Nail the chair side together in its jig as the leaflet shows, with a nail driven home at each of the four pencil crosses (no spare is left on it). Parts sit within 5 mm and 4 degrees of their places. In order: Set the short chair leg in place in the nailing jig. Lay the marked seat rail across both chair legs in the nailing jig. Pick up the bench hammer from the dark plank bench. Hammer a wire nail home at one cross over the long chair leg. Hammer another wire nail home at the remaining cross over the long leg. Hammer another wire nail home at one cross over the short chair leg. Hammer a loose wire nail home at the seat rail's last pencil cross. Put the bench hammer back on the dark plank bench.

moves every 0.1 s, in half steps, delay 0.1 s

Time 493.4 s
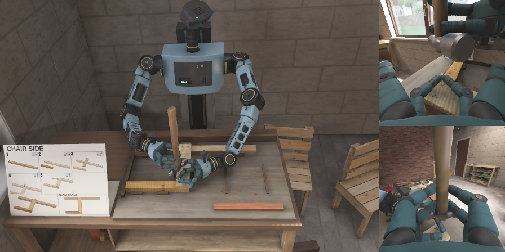C538 R468727480577500436436499423016t519484630i519517630m481517631r481483630e407742588 L471750480407500462462502592112t518591617i519409617m481492631r481509631e557713559

Ri499464477m499462476r499537476 L499498502
Ri499464477m499462476r499537476
Ri499464477m499462476r499537476 L497498503
Ri499464477m499462476r499537476
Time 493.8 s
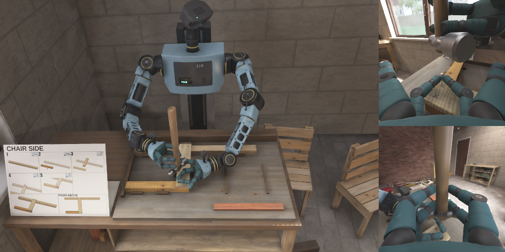C538 R468727480577500436436499423016t519484630i519517630m481517631r481483630e407742588 L470750480407500462462502592112t518591617i519409617m481492631r481509631e556713559

Ri499464477m499462476r499537476
Ri499464477m499462476r499537476
Ri499464477m499462476r499537476
Ri499464477m499462476r499537476
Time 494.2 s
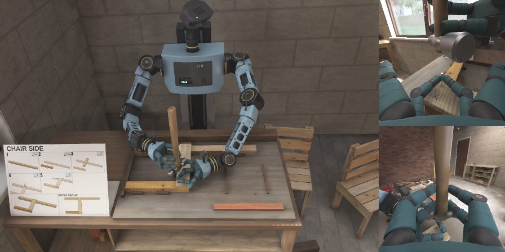C538 R468727480577500436436499423016t519484630i519517630m481517631r481483630e407742588 L470750480407500462462502592112t518591617i519409617m481492631r481509631e556713559

Ri499464477m499462476r499537476
R502500504i499464477m499462476r499537476
R500520503i499464477m499462476r499537476
R502542501i499464477m499462476r499537476
R502552501i499464477m499462476r499537476
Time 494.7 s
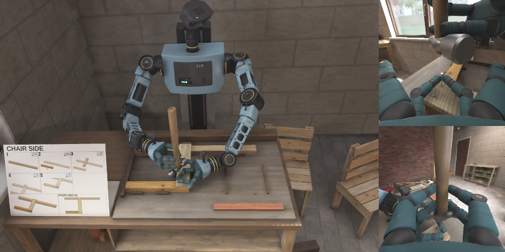C538 R468728480577500436436499423016t519484630i519517630m481517631r481483630e407743588 L470750480407500462462502593112t518591617i519409617m481492631r481509631e556713559

R502546501i499464477m499462476r499537476
R502530501i499464477m499462476r499537476
R500516503i499464477m499462476r499537476
R500506503i499464477m499462476r499537476
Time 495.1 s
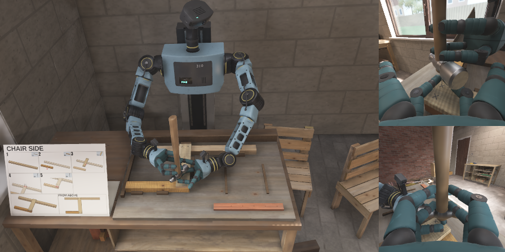C538 R469737479577500436436499423016t519484630i519517630m481517631r481483630e410746589 L470750480407500462462502593112t518591617i519409617m481492631r481509631e556713559

Ri499464477m499462476r499537476
Ri499464477m499462476r499537476 L500498503
Ri499464477m499462476r499537476
Ri499464477m499462476r499537476
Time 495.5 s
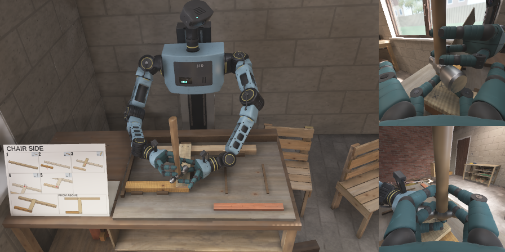C538 R469737479577500436436499423016t519484630i519517630m481517631r481483630e411746589 L470750480407500462462502592112t518591617i519409617m481492631r481509631e556713559

Ri499464477m499462476r499537476
R497500500i499464477m499462476r499537476
R496500499i499464477m499462476r499537476
R495500496i499464477m499462476r499537476
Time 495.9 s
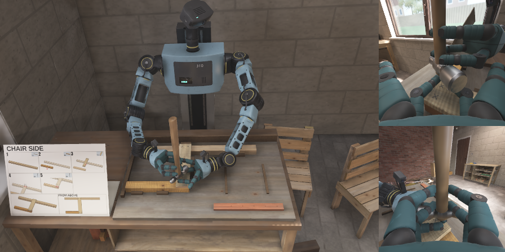C538 R469737479577500436436499423016t519484630i519517630m481517631r481483630e411746589 L470750480407500462462502592112t518591617i519409617m481492631r481509631e556713559

R495500496i499464477m499462476r499537476 L499498502
Ri499464477m499462476r499537476
Ri499464477m499462476r499537476 Lm500502500
Ri499464477m499462476r499537476 L502498501m500502499
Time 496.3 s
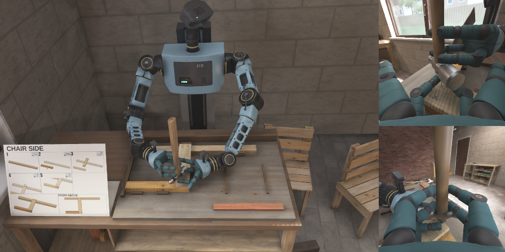C538 R468737478577500436436499423016t519484630i519517630m481517631r481483630e411745589 L470750480407500462462502593112t518591617i519409617m481491631r481509631e555713559

Ri499464477m499462476r499537476 Lm500503499
Ri499464477m499462476r499537476 Lm500504498
Ri498464477m498462476r499537476
Ri498464477m498462476r499537476 Lm500503498
Ri498464477m498462476r499537476
R499500502i498464477m498462476r498537476 Lm500502499
R497500500i498464477m498462476r498537476 Lm500501500
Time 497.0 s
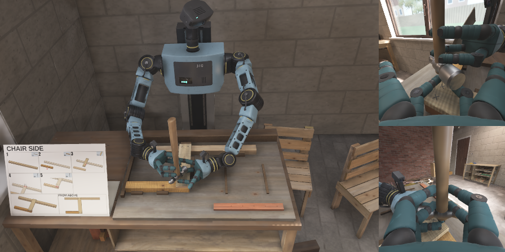C538 R468737478577500436436499423016t519484630i519517630m481517631r481483630e411745589 L470750480407500462462502592112t518591617i519409617m481493630r481509631e555713559

Ri498464477m498462476r498537476
Ri498464477m498462476r498537476 Lm500500501
R500496503i498464477m498462476r498537476
R500490503i498464477m498462476r498537476
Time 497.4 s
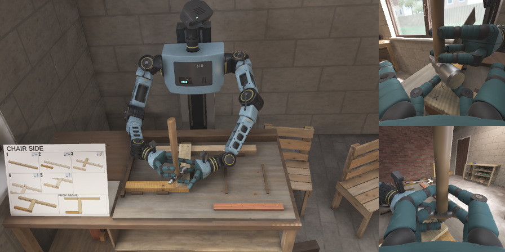C538 R467737478577500436436499423016t519484630i519517630m481517631r481483630e411745589 L470750480407500462462502593112t518591617i519409617m481492631r481509631e555713559

R500474503i498464477m498462476r498537476
R500458503i498464477m498462476r498537476
R505446507i498464477m498462476r498537476
R507448511i498464477m498462476r498537476
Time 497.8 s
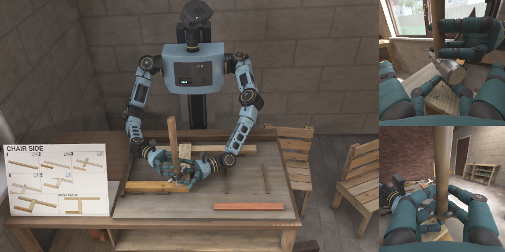C538 R467734478577500436436499423016t519484630i519517630m481517631r481483630e410744588 L470750479407500462462502593112t518591617i519409617m481492632r481509631e555713559

R505462510i498464477m498462476r498537476
Ri498464477m498462476r498537476
Ri498464477m498462476r498537476
Ri498464477m498462476r498537476
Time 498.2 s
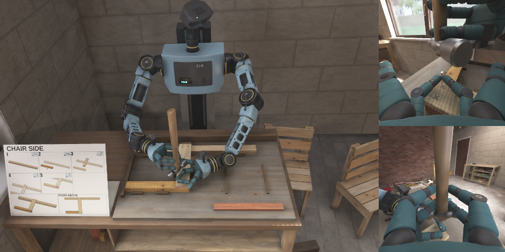C538 R468728479577500436436499423016t519484630i519517630m481517631r481483630e408742588 L470750480407500462462502593112t518591617i519409617m481492632r481509631e555713559

R502496504i498464477m498462476r498537476
Ri498464477m498462476r498537476
R502500504i498464477m498462476r498537476
R503504503i498464477m498462476r498537476
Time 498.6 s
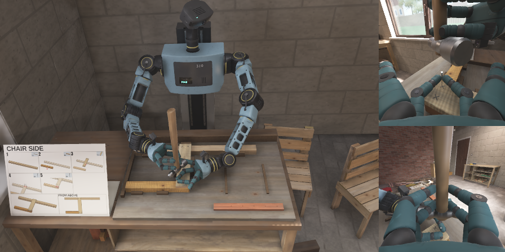C538 R468728479577500436436499423016t519484630i519517630m481517631r481483630e408743588 L470750480407500462462502593112t518591617i519409617m481492632r481509631e555713559

R503504503i498464477m498462476r498537476
R502510504i498464477m498462476r498537476
R500556503i498464477m498462476r498537476
R498590499i498464477m498462476r498537476
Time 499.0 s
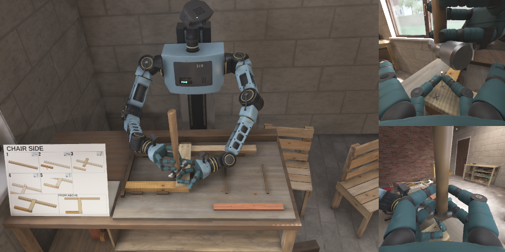C538 R468730479577500436436499423016t519484630i519517630m481517631r481483630e409744588 L470750480407500462462502592112t518591617i519409617m481492632r481509631e555713559

R498534496i498464477m498462476r498537476e514506496
R498444496i498464477m498462476r498537476e486476483
R497428497i498464477m498462476r498537476e476470482 Lm500501499
Ri498464477m498462476r498537476e486478488 Lm500501498
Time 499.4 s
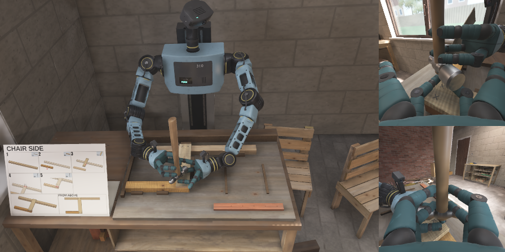C538 R468733478577500436436499423016t519484630i519517630m481517631r481483630e409743587 L470750479407500462462502592112t518591617i519409617m481491632r481509631e555713559

R500480506i498464477m498462476r498537476 Lm500500499r500499500
Ri498464477m498462476r498537476
Ri498464477m498462476r498537476 Lm500501500
Ri498464477m498462476r498537476
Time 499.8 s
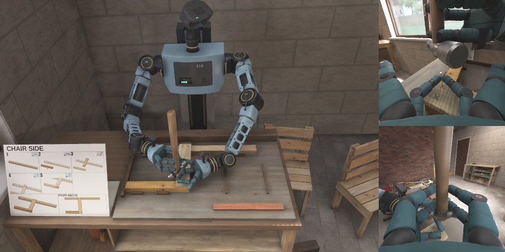C538 R468729478577500436436499423016t519484630i519517630m481517631r481483630e408742587 L470750480407500462462502592112t518591617i519409617m481491631r481508631e555713559

Ri498464477m498462476r498537476 Lm500493500r500507499
R500496503i498464477m498462476r498537476 Lm500493499
Ri498464477m498462476r498537476 Lr500508500
Ri498464477m498462476r498537476 Lm500494500
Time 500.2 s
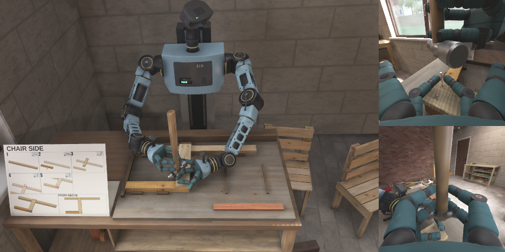C538 R468729478577500436436499423016t519484630i519517630m481517631r481483630e408742587 L470750480407500462462502593112t518591617i519409617m481488631r481512631e555713559

Ri498464477m498462476r498537476 Lm500497501
Ri498464477m498462476r498537476 Lr500501500
Ri498464477m498462476r498537476
Ri498464477m498462476r498537476
Ri498464477m498462476r498537476
Ri498464477m498462476r498537476
Ri498464477m498462476r498537476
Ri498464477m498462476r498537476
Ri498464477m498462476r498537476
Ri498464477m498462476r498537476
Ri498464477m498462476r498537476
R502494504500498500500i498464477m498462476r498537476 L509498508
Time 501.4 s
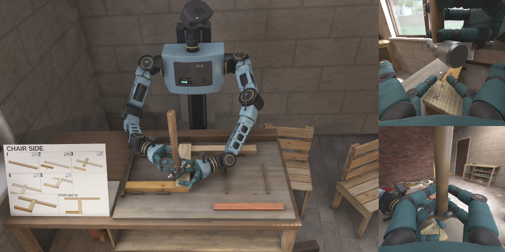C538 R468729478577500436436499423016t519484630i519517630m481517631r481483630e408742587 L470750480407500462462502593112t518591617i519409617m481483631r481517631e555713559

R502492504500496500500i498464477m498462476r498537476 L516498511
R502488507498492499500i498464477m498462476r498537476 L535496517
R503486508498490499500i498464477m498462476r498537476 L553496524
R503486508500492500500i498464477m498462476r498537476 L568490532
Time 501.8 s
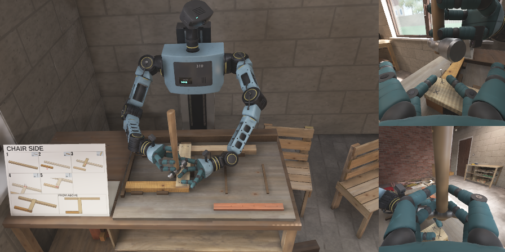C538 R468728478579499439439499421016t519484630i519517630m481517631r481483630e409741586 L475750482408500462462502592112t518591617i519409617m481483631r481517631e562711559

R505488507500494500500i498464477m498462476r498537476 L578482535
R502492504500496500500i498464477m498462476r498537476 L584466537
Ri498464477m498462476r498537476 L584452537
Ri498464477m498462476r498537476 L578440535
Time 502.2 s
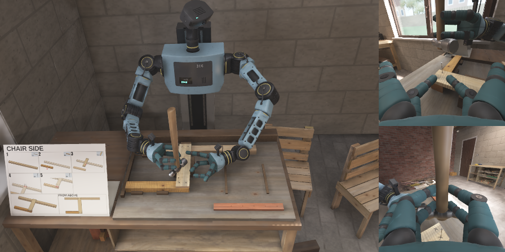C538 R468727479581500442442499419016t519484630i519517630m481517631r481483630e409741585 L489745488408500461461502592112t518591617i519409617m481483631r481517631e578705563

Ri498464477m498462476r498537476 L568436532
Rt501525487i498464477m498462476r498537476 L550446524
Ri498464477m498462476r498537476 L534462516
Ri498464477m498462476r498537476 L516478509
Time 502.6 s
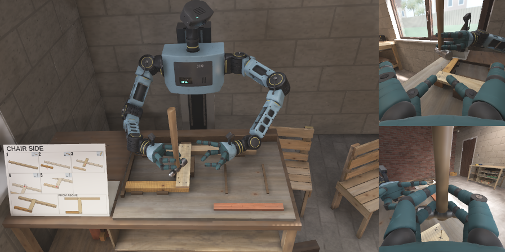C538 R468727479581500442442499419016t519485630i519517630m481517631r481483630e409741585 L499737492408500461461502592112t518591617i519409617m481483631r481517631e587700568

Rt500525487i498464477m498462476r498537476
Ri498464477m498462476r498537476
Ri498464477m498462476r498537476
Ri498464477m498462476r498537476
Ri498464477m498462476r498537476
Ri498464477m498462476r498537476
Ri498464477m498462476r498537476 L497498503
Ri498464477m498462476r498537476
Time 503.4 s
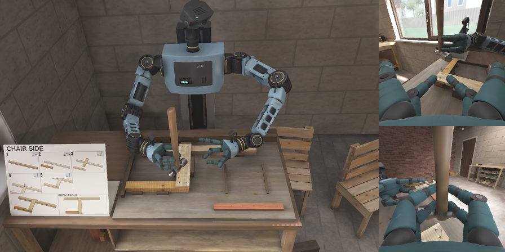C538 R468727479581500442442499419016t519485630i519517630m481517631r481483630e409741585 L500735492407500462462502592112t518591617i519409617m481483631r481517631e589698569

Ri498464477m498462476r498537476
Ri498464477m498462476r498537476
Ri498464477m498462476r498537476
Ri498464477m498462476r498537476
Ri498464477m498462476r498537476
R498468506497500495500i498464477m498462476r498537476
R495418509490500487500i498464477m498462476r498537476
R495476506494500492500i498464477m498462476r498537476
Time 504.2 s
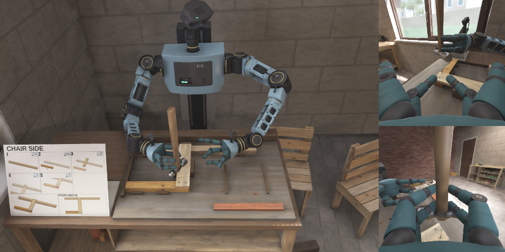C538 R468724479581498442442499419016t519485630i519517630m481517631r481483630e409740585 L500735492407500462462502592112t518591617i519409617m481483631r481517631e589698569

R503636500506500508500i498464477m498462476r498537476
R506652500i498464477m498462476r498537476
R499476504498500496500i498464477m498462476r498537476e497494497
R496408507i498464477m498462476r498537476e482482490
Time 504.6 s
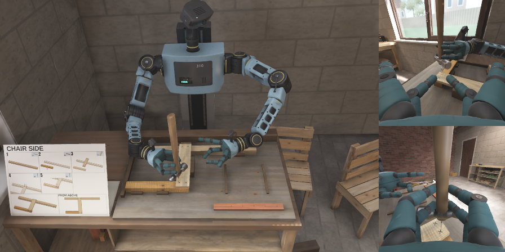C538 R468737479581500442442500419016t519485630i519517630m481517631r481483630e413744587 L500735492408500462462502592112t518591617i519409617m481483631r481517631e589698569

R502556504503500505500i498464477m498462476r498537476e511504499
R505614504508500509500i498464477m498462476r498537476e523518504
R497456503497500495500i498464477m498462476r498537476e498492493
R496390505492500491500i498464477m498462476r498537476e482480490
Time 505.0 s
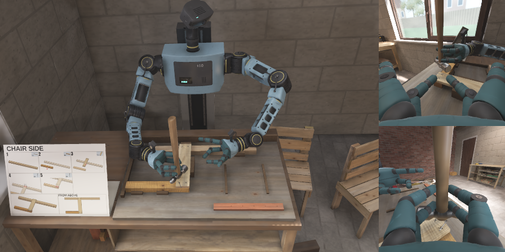C538 R468740479581500442442500419016t519485630i519517630m481517631r481483630e412744587 L500735492408500462462502592112t518591617i519409617m481483631r481517631e589698569

R502540504503500505500i498464477m498462476r498537476e510502498
R505604507508500509500i498464477m498462476r498537476
R499452504497500495500i498464477m498462476r498537476
R496390505i498464477m498462476r498537476
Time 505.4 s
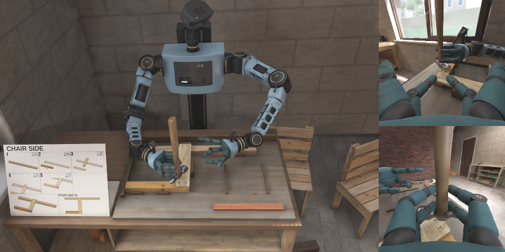C538 R468740479581500442442500419016t519485630i519517630m481517631r481483630e412744587 L500735492408500462462502592112t518591617i519409617m481483631r481517631e589698569

R502542504502500504500i498464477m498462476r498537476
R503606505i498464477m498462476r498537476
R499454504497498495500i498464477m498462476r498537476e492488493
R496390505492500491500i498464477m498462476r498537476
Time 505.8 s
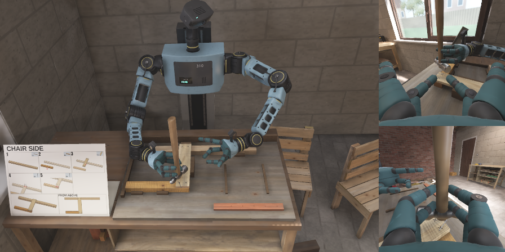C538 R468740479581500441441499419016t519485630i519517630m481517631r481483630e413745587 L500735492408500462462502592112t518591617i519409617m481483631r481517631e589698569

R502542504503500505500i498464477m498462476r498537476 L499496504
R503604505i498464477m498462476r498537476
R498454506497500495500i498464477m498462476r498537476
R495336509490500487500i498464477m498462476r498537476e469466484
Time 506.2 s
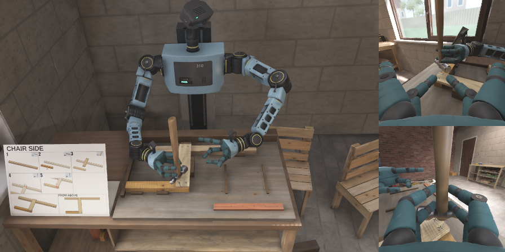C538 R468741479581500442442499419016t519485630i519517630m481517631r481483630e413745587 L500735492408500462462502592112t518591617i519409617m481483631r481517631e589698569

R501392514497498497500i498464477m498462476r498537476
R507496514506498508500i498464477m498462476r498537476
R505532504506500508500i498464477m498462476r498537476
Ri498464477m498462476r498537476
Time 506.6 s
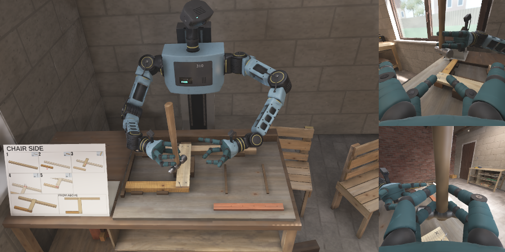C538 R468724480581497442442499419016t519485630i519517630m481517631r481483630e408741586 L500735492407500462462502592112t518591617i519409617m481483631r481517631e589698569

Ri498464477m498462476r498537476
Ri498464477m498462476r498537476
Ri498464477m498462476r498537476
Ri498464477m498462476r498537476
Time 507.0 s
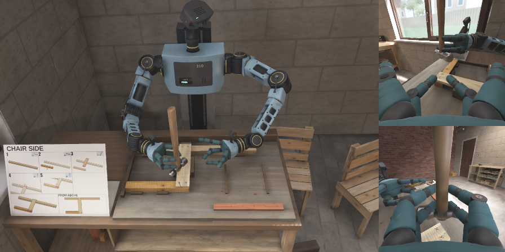C538 R469727480581499442442499419016t519485630i519517630m481517631r481483630e408741586 L500735492407500462462502592112t518591617i519409617m481483631r481517631e589698569

Ri498464477m498462476r498537476
Ri498464477m498462476r498537476
R499498504i498464477m498462476r498537476
Ri498464477m498462476r498537476
Ri498464477m498462476r498537476
Ri498464477m498462476r498537476
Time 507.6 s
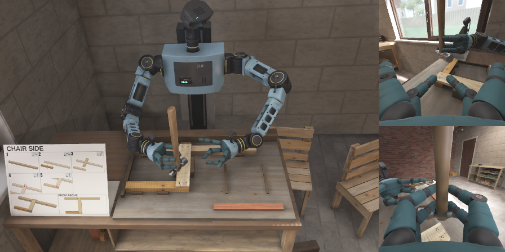C538 R468727480581499442442499419016t519485630i519517630m481517631r481483630e408741586 L500735492407500462462502592112t518591617i519409617m481483631r481517631e588698569

Ri498464477m498462476r498537476
Ri498464477m498462476r498537476 Lm500508500r500509500
Ri498464477m498462476r498537476 Lr500513502
Ri498464477m498462476r498537476 Lm500508500r500516503
Ri498464477m498462476r498537476 Lr500516502
Ri498464477m498462476r498537476 Lr500516501
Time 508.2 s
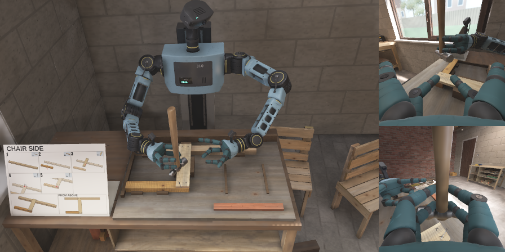C538 R468727480581499442442499419016t519485630i519517630m481517631r481483630e408741586 L500735492407500462462502592112t518591617i519409617m481490631r481530633e588698569

Ri498464477m498462476r499537476 Lr500516500
Ri498464477m498462476r499537476 Lr500516499
Ri498464477m498462476r499537476 Lr500515498
Ri499464477m498462476r499537476 Lr500512498
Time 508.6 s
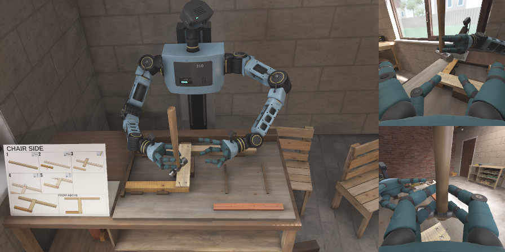C538 R468727480581499442442499419016t519485630i519517630m481517631r481483630e408741586 L500735492407500462462502592112t518591617i519409617m481492631r481545634e588698569

Ri499464477m499462476r499537476 Lr500508498
Ri499464477m499462476r499537476
Ri499464477m499462476r499537476
Ri499464477m499462476r499537476
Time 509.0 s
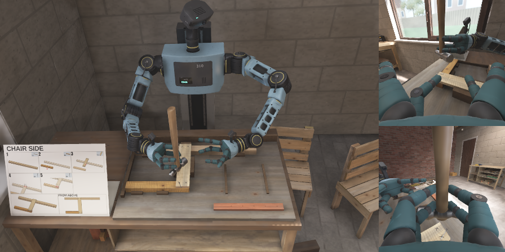C538 R468727480581499442442499419016t519485630i519517630m481517631r481483630e408741586 L500735492407500462462502592112t518591617i519409617m481492631r481557632e588698569

Ri499464477m499462476r499537476
R497494503i499464477m499462476r499537476
R493492505i499464477m499462476r499537476 L493500499504500498500
R486486507i499464477m499462476r499537476 L485502493508498494500
R474476512i499464477m499462476r499537476 L470508482516494487500
R464468517i499464477m499462476r499537476 L457512474521490481500
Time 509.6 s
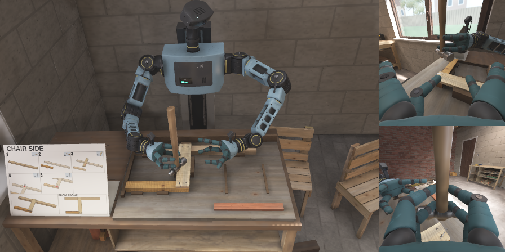C538 R468726480581499442442499419016t519485630i519517630m481517631r481483630e407741586 L499735491408502462462500592112t518591617i519409617m481492631r481558631e587697568

R464470517500500500500i499464477m499462476r499537476 L445514466527488478500
R471476515i499464477m499462476r499537476 L440516462529488475500
Ri499464477m499462476r499537476 L439516461531488474500
Ri499464477m499462476r499537476 L440518459532486472500
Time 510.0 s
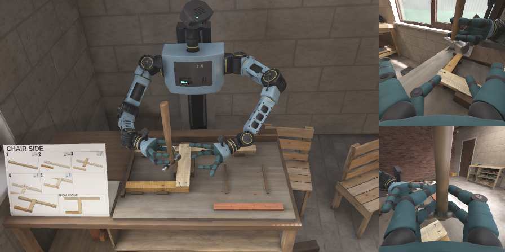C538 R461721482581500442442499419016t519485630i519517630m481517631r481483630e402740588 L489739484412522458455490589112t518591617i519409617m481492631r481558631e574690562

Ri499464477m499462476r499537476 L440516459532486472500e383460476
Ri499464477m499462476r499537476 L443516459529486472500e375472483
Ri499464477m499462476r499537476 L447516463525488477500e383492489
Ri499464477m499462476r499537476 L454518471518490482500e403512493
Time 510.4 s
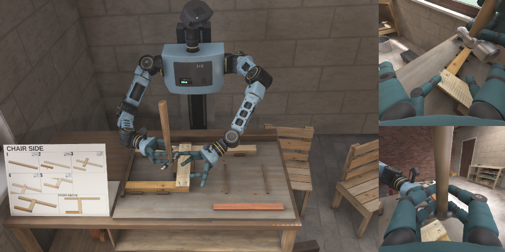C538 R461721482581500441441499419016t519485630i519517630m481518631r481484630e402740588 L479744476420544459447481583112t518593615i519409617m481492631r481558631e554684559

R505496507i499463477m499460476r499535478 L465520476t502494505
Rt500522489i499462476m499457474r499531481 L474524481507492495500t504489510
Ri499461475m499455473r499527484 L480526483t506485513
Ri499460475m499452472r499523486 L483528486t507480515
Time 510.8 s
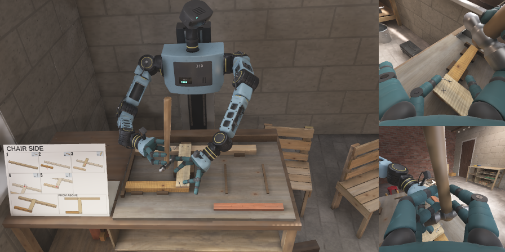C538 R460721482581500441441497419016t518487629i519519631m481526633r481492627e402740588 L473747473423550460445480581112t517596611i519409617m481492631r481558631e547688558

Ri499460475m499450472r498521487 L486522488t507477517
Rt501523489i500461476r500524484 L491516492t505474517
Rm500455475r500530479 L496510499t500490506
Rt500524488m500458476r500533477 Lt496509494
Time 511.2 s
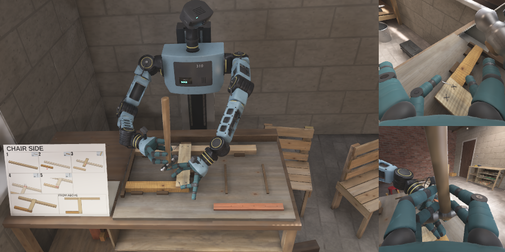C538 R461721483581500442442498419016t518486629i519518631m481523633r481489628e402740588 L470751470424551459444479580112t524576626i519409617m481492631r481558631e542694558

Lt495517490
R502496501501500498500 Lt496515491
Lt498508494
hold
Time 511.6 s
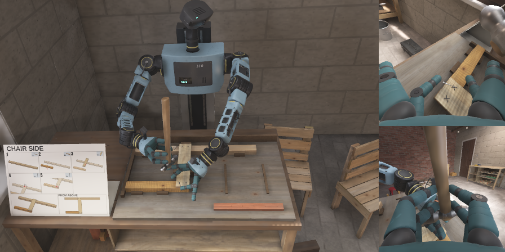C538 R461721483581500442442499419016t518486629i519518631m481523633r481489628e402740588 L470752470425551459442479579112t520588619i519409617m481492631r481558631e541694558

R502496504
hold
L503496505
L505496507
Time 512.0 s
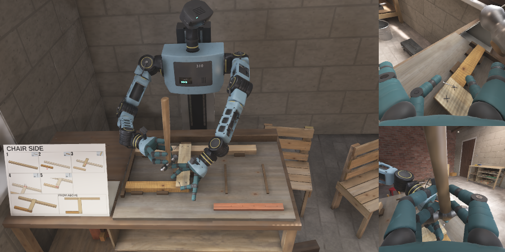C538 R461721483581499442442500419016t518486629i519518631m481523633r481489628e402740588 L470752470425552459442479579112t519590617i519409617m481492631r481558631e541694558

Ri500463477r500533476
hold
hold
R500498503
R497496503
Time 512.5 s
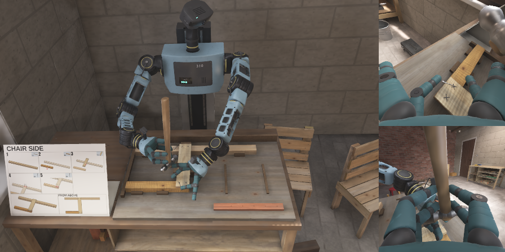C538 R461721483581499442442500419016t518486629i519518631m481523633r481489628e402740588 L471752470425551459442479579112t519591616i519409617m481492631r481558631e542694558

R493496502
R487496502499500502500
R483496504
R479494506i501463478m501458477
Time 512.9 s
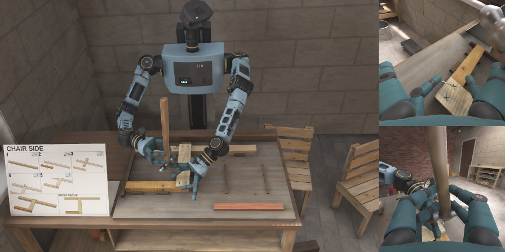C538 R459721482581500442442499419016t518486629i519518631m481523633r481489628e402740588 L471752470425551459442479579112t519591616i519409617m481492631r481558631e542694558

R471492512
R460488519
R452486525
R451486526
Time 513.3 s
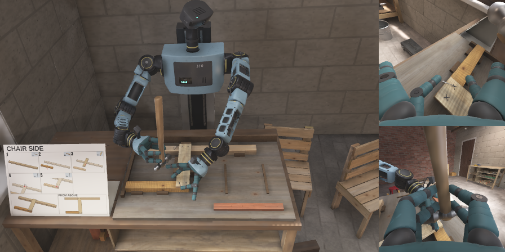C538 R453720484581500442442499419016t518486629i519518631m481523633r481489628e400740590 L471752470425551459442479579112t519591616i519409617m481492631r481558631e542694558

R459488523
R470490517
hold
Rt500524487i501463478m501458477r501533475
